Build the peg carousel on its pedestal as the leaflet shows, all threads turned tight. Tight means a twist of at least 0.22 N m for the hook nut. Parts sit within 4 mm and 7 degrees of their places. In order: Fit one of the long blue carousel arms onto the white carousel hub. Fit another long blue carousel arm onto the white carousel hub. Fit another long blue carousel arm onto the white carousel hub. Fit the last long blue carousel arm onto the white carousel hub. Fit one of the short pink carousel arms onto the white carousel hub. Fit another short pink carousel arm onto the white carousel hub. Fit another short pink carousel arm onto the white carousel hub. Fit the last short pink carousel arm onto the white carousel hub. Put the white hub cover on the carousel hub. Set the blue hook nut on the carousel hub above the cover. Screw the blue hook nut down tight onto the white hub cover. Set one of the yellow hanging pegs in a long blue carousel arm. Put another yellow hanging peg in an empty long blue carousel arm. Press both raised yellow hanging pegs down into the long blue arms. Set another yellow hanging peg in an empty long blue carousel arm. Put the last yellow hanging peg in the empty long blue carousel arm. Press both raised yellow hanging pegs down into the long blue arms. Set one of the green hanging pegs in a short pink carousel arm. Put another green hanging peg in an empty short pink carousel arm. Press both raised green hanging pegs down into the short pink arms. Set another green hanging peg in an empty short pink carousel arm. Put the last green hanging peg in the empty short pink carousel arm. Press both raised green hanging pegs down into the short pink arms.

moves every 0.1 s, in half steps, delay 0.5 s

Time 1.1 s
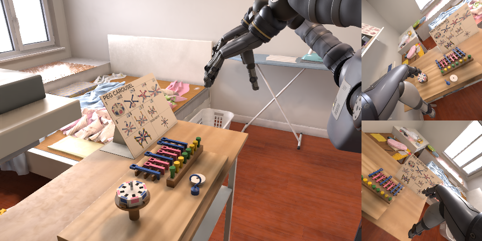C524 R550559527500600500407500536096t515488623i521606624m504606625r487607622l472604602e629524576 L536552428500600500594500465096t515512623i521394624m504394625r487393622l472396602e600508349

hold
B505500503
B517500512
B533501524
B545501534
R482508500 L482508500 B552502537
B552502537
B545501532
R510494497 B533501522
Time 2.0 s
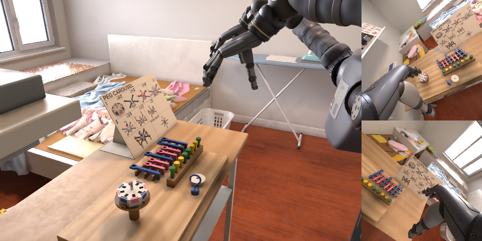C524 R543558525499600500405499532096t515488623i521606624m504606625r487607622l472604602e618524577 L532552426499600500595501468096t515512623i521394624m504394625r487393622l472396602e597508349

L514494500 B517500513
R512494502 L512494502
hold
hold
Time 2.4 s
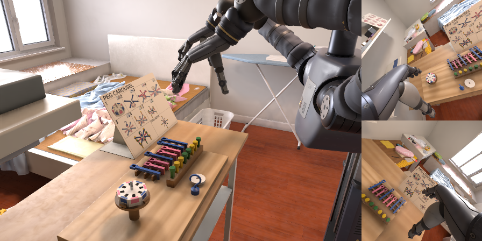C524 R511559518501600500402501522096t515488623i521606624m504606625r487607622l472604602e583524578 L511553419501600500598499479096t515512623i521394624m504394625r487393622l472396602e587508350

hold
hold
hold
Lr500503501
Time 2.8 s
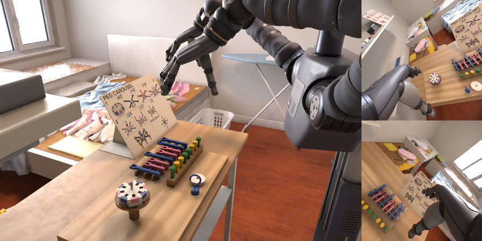C524 R507559517500600500402500519096t515488623i521606624m504606625r487607622l472604602e577524578 L510552417500600500598500481096t515512623i521394624m504394625r487393622l472396602e585508350

Li501500500m501500500r500525500l501510505
Li502500500m502500500r501555484l504540505
Li502500500r502558458l507562483
Lr502536446l506551456
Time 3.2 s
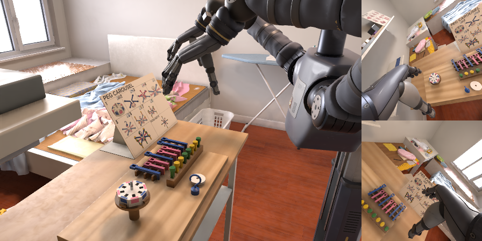C524 R507559517500600500402500519096t515488623i521606624m504606625r487607622l472604602e577524578 L509553417500600500598500481096t515512623i521394624m504394625r487393622l472396602e585508350

Lr501512463l503523457
Ll500502477
Lr500500497l500499494
Ll501500498
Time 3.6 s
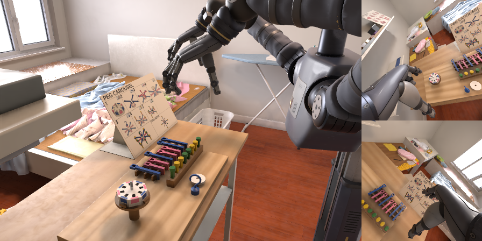C524 R507559517500600500402500519096t515488623i521606624m504606625r487607622l472604602e577524578 L509552417500600500598500481096t515512623i523395624m506394625r489456592l478451597e585508350

L500498498502498500500l501500498
L497498490504496500500
L494496483508492499500r500500499l500500498
L493492473512488499500
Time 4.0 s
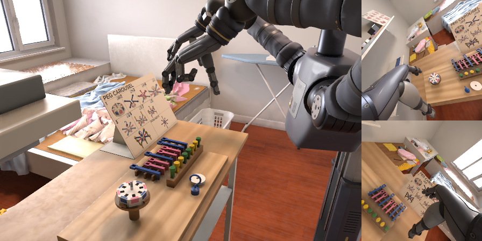C524 R507559517500600500402500519096t515488623i521606624m504606625r487607622l472604602e577524578 L509552417500600500598500481096t515512623i523394624m506394625r490460567l478462563e585508350

L492492465516484498500
L489494457520482498500l500499499e517532472
L488496451526480497500e518540467
L487498447530476494500
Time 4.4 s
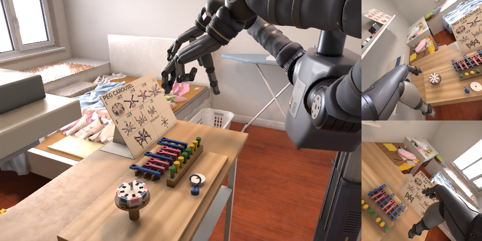C524 R507559517500600500402500519096t515488623i521606624m504606625r487607622l472604602e577524578 L509552415500600503599500484096t515512623i523394624m506394625r490460566l479462561e586509348

L485502445531474492500
L483510446535474490500
L481518448539476487500
L480526454540478485500
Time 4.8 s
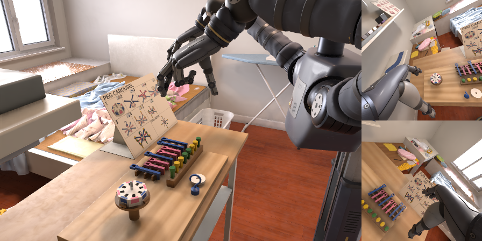C524 R507559517500600500402500519096t515488623i521606624m504606625r487607622l472604602e577524578 L506550405501597522600499500096t515512623i523394624m506394625r490460566l478461560e589517342

L477534463542478483500
L475542477542482479500e477584481
L471548496541486477500e462586489
L466554514541490473500e451590494
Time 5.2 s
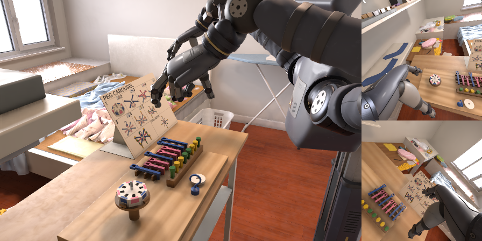C524 R507559517500600500402500519096t515488623i521606624m504606625r487607622l472604602e577524578 L503552396501589546598490516096t515512623i523394624m506394625r490460566l478461560e590532333

L462554537539496471500e436588506
Re500498498 L463552559534500469500e424580520
L464550581530504466500e417568529
L467540605524510467500e401552545
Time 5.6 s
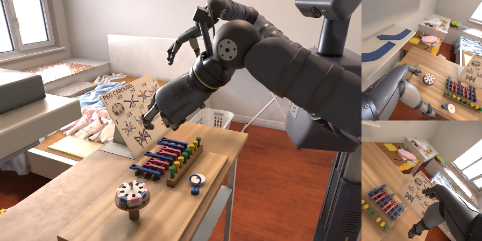C524 R507559517500600500402500519096t515488623i521606624m504606625r487607622l472604602e577524578 L498560391505569573592469522096t515512623i523394624m506394625r490460566l478461560e585551329

L473534622516514468500e398538555
L480526633508516469500e397520565
L492518642498518470500e395500578
L502512647489520473500e400480585
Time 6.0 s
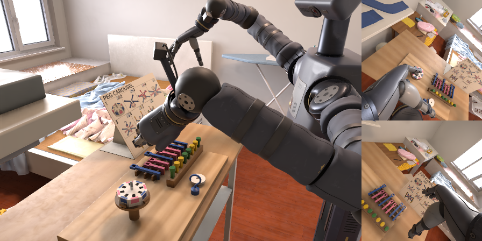C524 R507559516500600500402500519096t515488623i521606624m504606625r487607622l472604602e577524578 L489572407521540589580440508096t515512623i523394624m506394625r490460566l478461560e569569332

L512508644481520478500e407460592
Re498502500 L519506637474516483500e419446597
Re498500500 L524504626467512490500e432432599
L526504614461510495500e448420599
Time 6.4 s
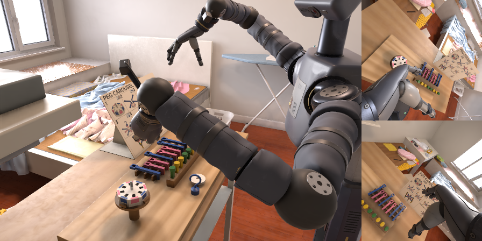C524 R507559517500600500402500520096t515488623i521606624m504606625r487607622l472604602e577524578 L486577437541530586564423496096t515512623i523394624m506394625r490460566l478461560e545574347

L526506597458506501500e461410604
L520506578455500508500e478408598
L511506557453494512500e492408596
L501508538451490514500e504412592
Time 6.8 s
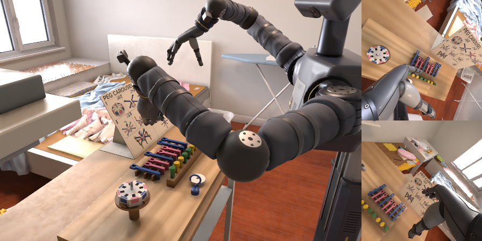C524 R507559517500600500402500520096t515488623i521606624m504606625r487607622l472604602e577524578 L489578463554539575554416504096t515512623i523394624m506394625r490460566l478461560e527562368

L490510515452486516500e513422585
L480508499454482518500e518432576
L472502485456478520500e523440570
L469494478458478521500e524448565
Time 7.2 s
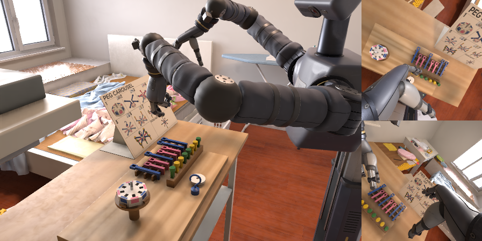C524 R507559517500600500402500520096t515488623i521606624m504606625r487607622l472604602e577524578 L493581480553563557557424532096t515512623i523394624m506394625r490460566l478461560e521542390

L469486476463478523500e526456559
L471478475467478524500e527460553
L473472475470480522500e528466549
L477468477474482521500e528472543
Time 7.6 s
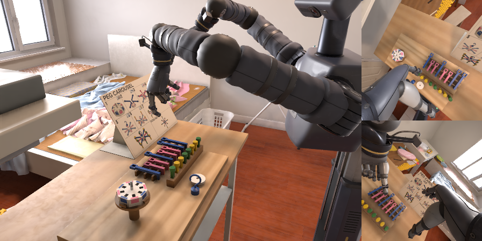C524 R507559517500600500402500519096t515488623i521606624m504606625r487607622l472604602e577524578 L488583480537586536558449563096t515512623i523394624m506394625r490460566l478461560e524527407

L479468480478484521500e525476535
L484470482482486518500e520480530
L488474485486490514500e517486522
L491480489489492509500e512492519
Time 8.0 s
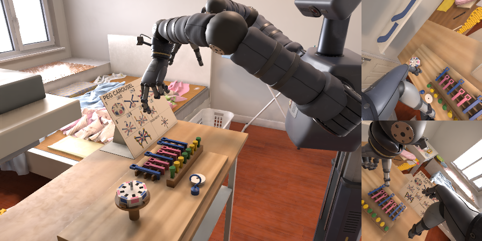C524 R507559517500600500402500519096t515488623i521606624m504606625r487607622l472604602e577524578 L481579474517597516552477582096t515512623i523394624m506394625r490460566l478461560e530518419

L495486493495496507500e509492511
L498494496499498504500e504496503
L500498498e500498502
Le498500502
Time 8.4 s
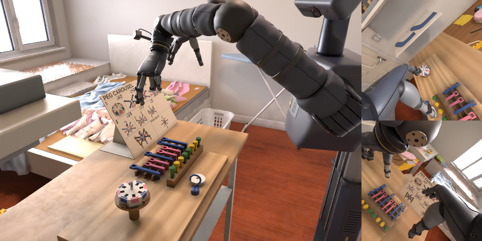C524 R507559517500600500402500519096t515488623i521606624m504606625r487607622l472604602e577524578 L477573469503600503545496589096t515512623i523394624m506394625r490460566l478461560e534514426

hold
hold
R501502512t500505501i500495501m500495500r500495500l500497502 L500512500t500493501i500511501m500508500
R501506526500502502500 L500524500t500488501i500515501m500512500e487514494
